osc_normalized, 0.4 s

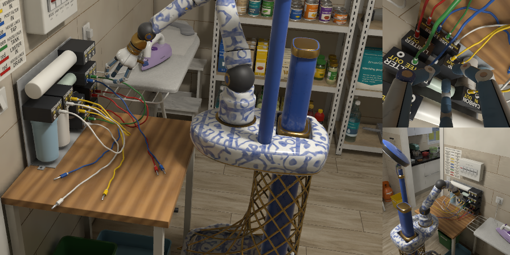R 584 -77 253, 58 1 -82, -9 100 -4, 24, tips 0 -20 146, 18 10 146, -18 10 147. Base. Camera -39 1747 1075, 14 -87 -48, -98 -18 4

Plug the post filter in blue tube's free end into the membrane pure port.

[-0.379, 0.308, -0.232, -0.097, 0.193, 0.298, 0.65, 0.000, 0.000, 0.000, 0.000, 0.000, 0.000, 0.000, 0.000, 0.000, 0.000, 0.000, 0.000]
